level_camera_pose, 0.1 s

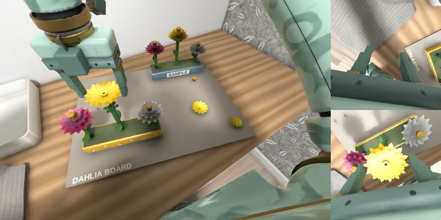R -138 218 212, 0 100 0, 100 0 4, 83. L -399 195 -18, 0 100 0, 47 0 88, 52. Base. Head -24 54. Camera 1226, 0 81 59, 100 0 0
R466555303500600500600500504083 L400549245500600500547500588052 B500500500 E500500

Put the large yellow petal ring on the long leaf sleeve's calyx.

R465556303500600500600500504080 E501500
